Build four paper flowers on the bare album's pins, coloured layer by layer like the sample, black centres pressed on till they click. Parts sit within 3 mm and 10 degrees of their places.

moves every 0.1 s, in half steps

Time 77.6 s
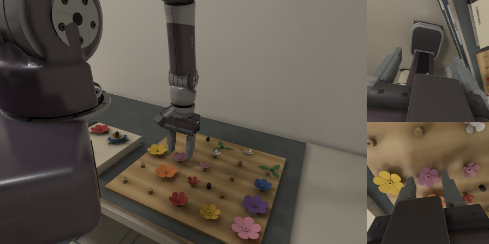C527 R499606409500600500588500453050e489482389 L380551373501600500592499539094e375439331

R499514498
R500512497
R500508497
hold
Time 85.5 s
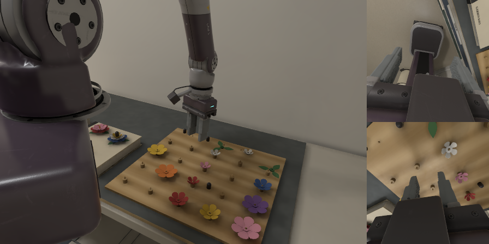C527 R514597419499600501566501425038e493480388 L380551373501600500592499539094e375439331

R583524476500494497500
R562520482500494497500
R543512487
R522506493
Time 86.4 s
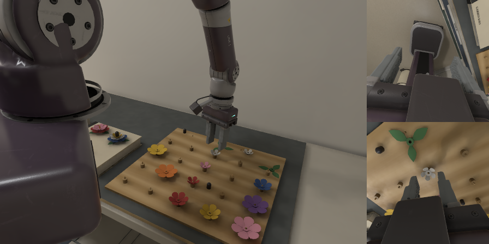C527 R526602416500600500569500428038e503487385 L380551373501600500592499539094e375439331

R499518498
R499518498
R499516498500500500500
R499514498
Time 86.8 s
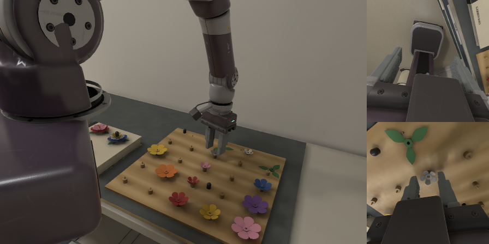C527 R526606416500600500569500428038e503490386 L380551373501600500592499539094e375439331

R500510497
R500506497
R499502498
hold
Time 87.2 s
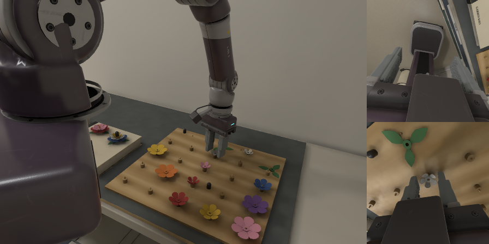C527 R526608416500600500569500428038e503492386 L380551373501600500592499539094e375439331

hold
R500498497500500500496
hold
hold
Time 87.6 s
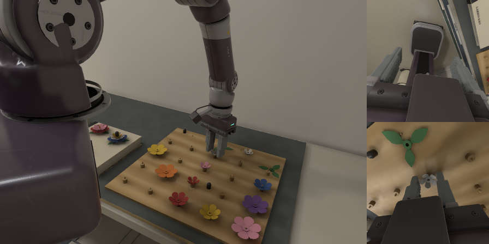C527 R527608416500600500569500428034e503492386 L380551373501600500592499539094e375439331

hold
R498498497500500500497
hold
hold
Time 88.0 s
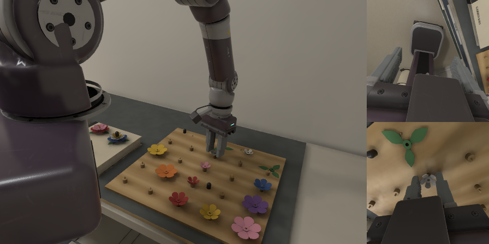C527 R526608416500600500569500428031e503492386 L380551373501600500592499539094e375439331

hold
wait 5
R499482498
R499464498
R494444499
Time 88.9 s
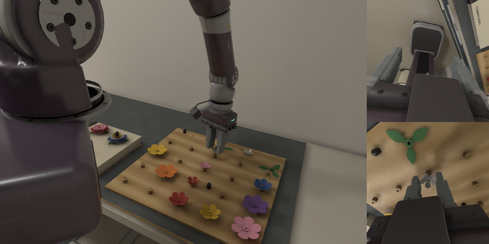C527 R526604416500600500569500428031e503489386 L380551373501600500592499539094e375439331

R484434499
R456438509
R427452516
R408472521
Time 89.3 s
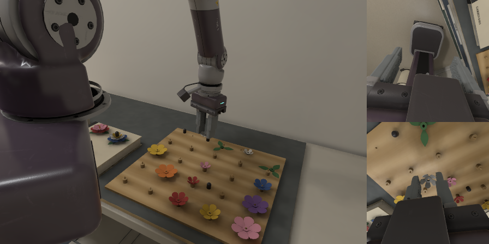C527 R516592419500600500569500428031e496478386 L380551373501600500592499539094e375439331

R400488524
R397498524
R399500523
R397498524
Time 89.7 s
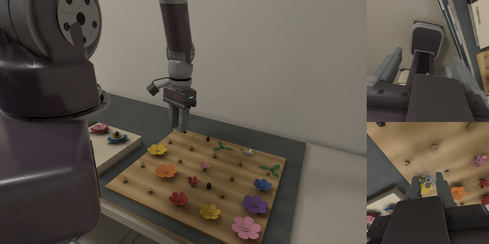C527 R494592424500600500569500428031e483475390 L380551373501600500592499539094e375439331

R396498523
R396498523
R397498524
R397498524
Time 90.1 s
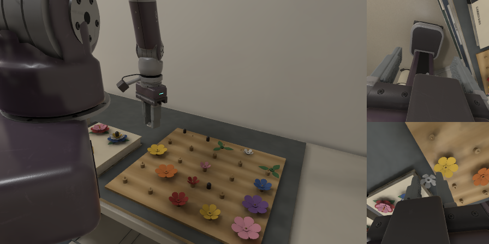C527 R473592430500600500569500428031e469475394 L380551373501600500592499539094e375439331

R397500524
R397500524
R397500524
R396502525
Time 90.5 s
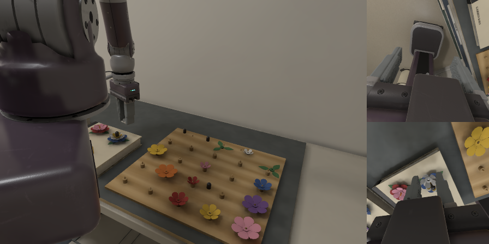C527 R452592435500600500569500428031e455476396 L380551373501600500592499539094e375439331

R400506524500500500500
R408510521
R421512519
R440512514
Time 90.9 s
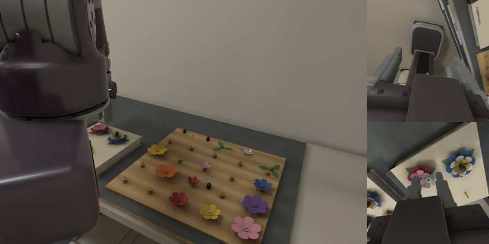C527 R434595439501600499569499428031e443481398 L380551373501600500592499539094e375439331

R459508509
R480504503
R492500499
hold
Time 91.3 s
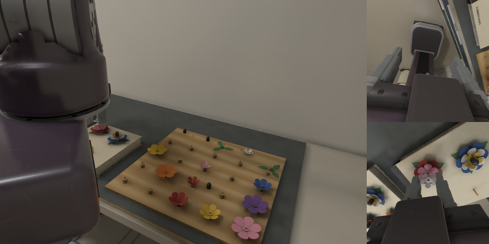C527 R430596440500600500569500428031e440484398 L380551373501600500592499539094e375439331

hold
R499502498
R499508498
R499510498
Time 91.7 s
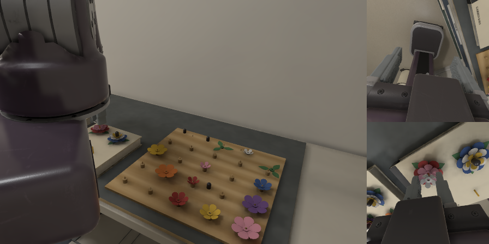C527 R429597440500600500569500428031e440485398 L380551373501600500592499539094e375439331

R500508497
R500506497
R500506497
R499508498
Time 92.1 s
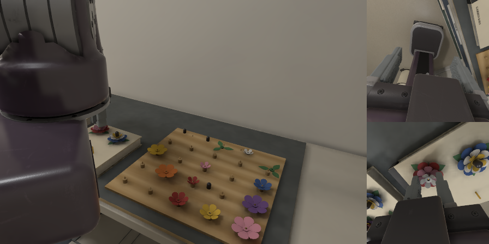C527 R430599440500600500569500428031e440486399 L380551373501600500592499539094e375439331

R499508498
R499508498
R500506497
R500502497
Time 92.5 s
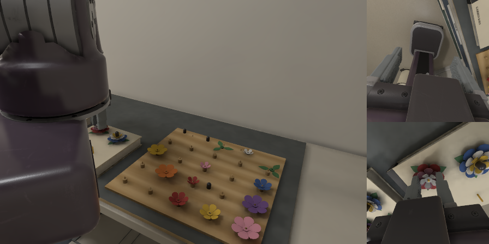C527 R429601440500600500569500428031e440488399 L380551373501600500592499539094e375439331

hold
hold
R499498498500500500507
hold
hold
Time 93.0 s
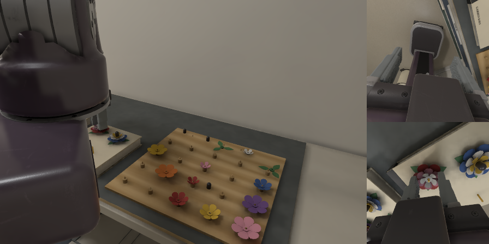C527 R429601440500600500569500428038e440488399 L380551373501600500592499539094e375439331

hold
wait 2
R500480497
R505464494500500500482
R524456482501502502500
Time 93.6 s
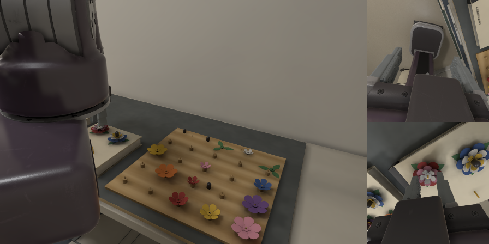C527 R430596440500600500569500427020e440485398 L380551373501600500592499539094e375439331

R545462467500504500500
R567476453500508500500
R581490442500510500500
R588496437499510498500
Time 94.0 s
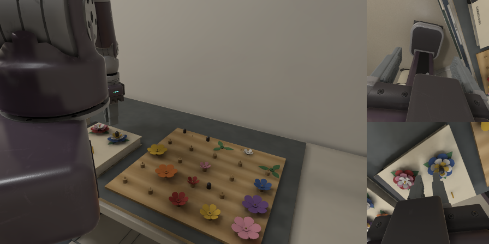C527 R445592430499600501565501424020e448476395 L380551373501600500592499539094e375439331

R588498437499510498500
R588498437499510498500
R588498437499510498500
R588498437499510498500
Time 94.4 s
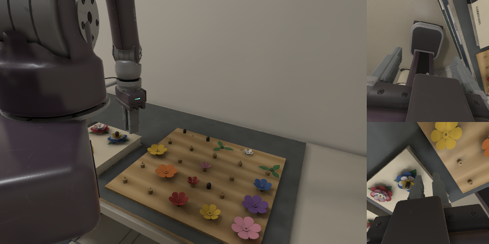C527 R464592417499600500559500419020e460471391 L380551373501600500592499539094e375439331

R588498437500510500500
R586498438500510500500
R586500438499510498500
R586502438500512497500
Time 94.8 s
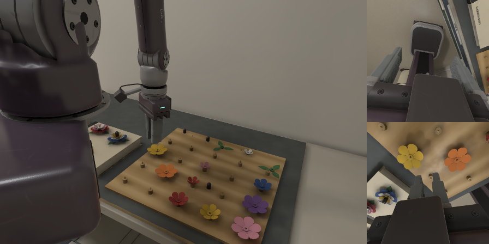C527 R482593405499600500553501415020e475469386 L380551373501600500592499539094e375439331

R588502437500512497500
R588508437499510498500
R586518438499510498500
R585526439499510498500
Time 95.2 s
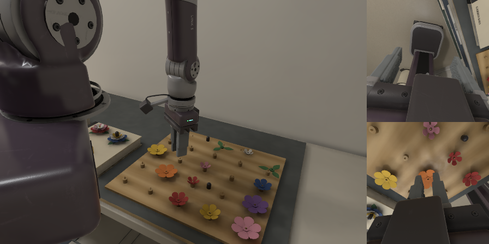C527 R500596393499600500546501411020e490470380 L380551373501600500592499539094e375439331

R583528441499510498500
R575526447500510500500
R566524454500510500500
R550518464500510497500
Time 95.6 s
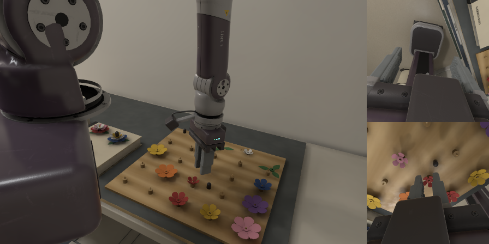C527 R515601383499600500540501408020e503475372 L380551373501600500592499539094e375439331

R533512474
R517506487499504498500
hold
hold
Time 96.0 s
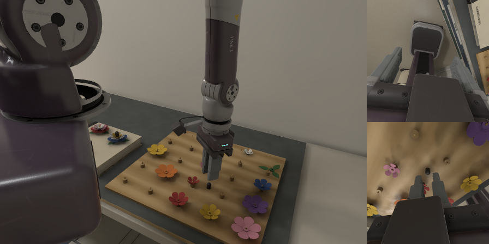C527 R519602380500600500537500407020e507477370 L380551373501600500592499539094e375439331

hold
R499510498
R499520498
R500524500
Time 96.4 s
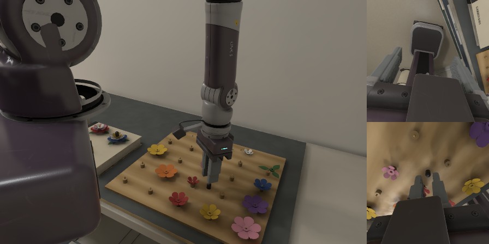C527 R519605380500600500537500407020e508479371 L380551373501600500592499539094e375439331

R500522497
R500520497
R498518497
R499514498
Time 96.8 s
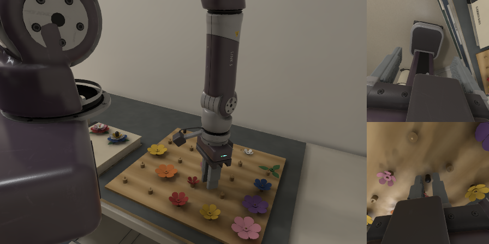C527 R519610380500600500537500407020e509484371 L380551373501600500592499539094e375439331

R499510498
hold
hold
R499498498502500499480
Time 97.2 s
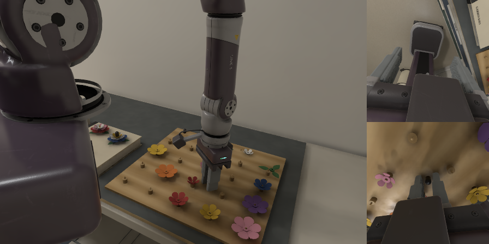C527 R519611380500600500537500407019e509485372 L380551373501600500592499539094e375439331

hold
hold
hold
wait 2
R499482498
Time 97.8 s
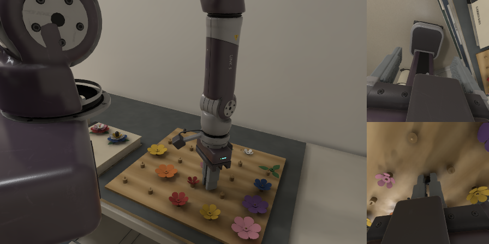C527 R519611380500600500537500407011e509485372 L380551373501600500592499539094e375439331

R499462498
R497436500
R490422503
R466426521
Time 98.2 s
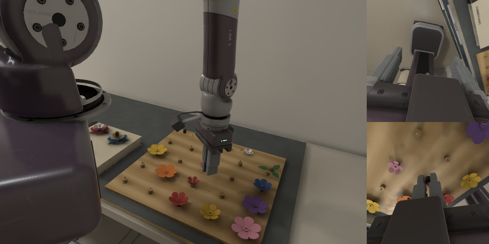C527 R518598381501600501537500407011e506474369 L380551373501600500592499539094e375439331

R438440541
R417464557
R408486561
R405498564
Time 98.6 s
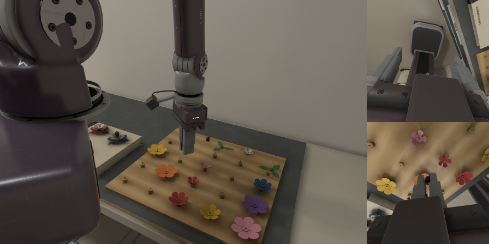C527 R501591393501600500537500407011e492467376 L380551373501600500592499539094e375439331

R404500562
R404498562
R404498562
R402498563
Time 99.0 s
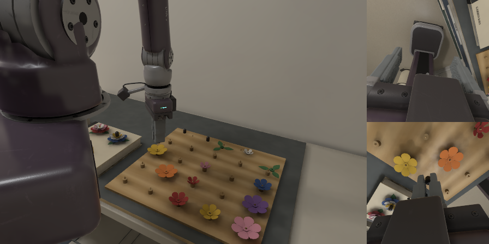C527 R481591406501600500537500407011e477467385 L380551373501600500592499539094e375439331

R402500563
R404500562
R404498562
R404498562
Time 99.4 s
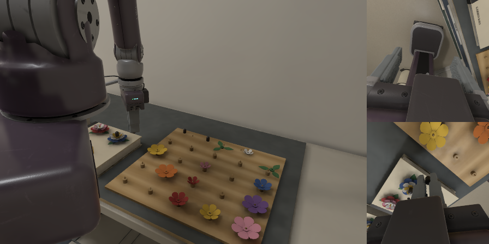C527 R461591420501600500537500407011e461470391 L380551373501600500592499539094e375439331

R404498562
R404502562
R405506561
R413510557
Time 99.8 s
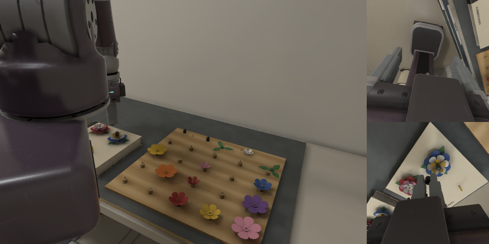C527 R441592433501600500537500407011e448475395 L380551373501600500592499539094e375439331

R422512550
R439512539
R457510526
R479504512
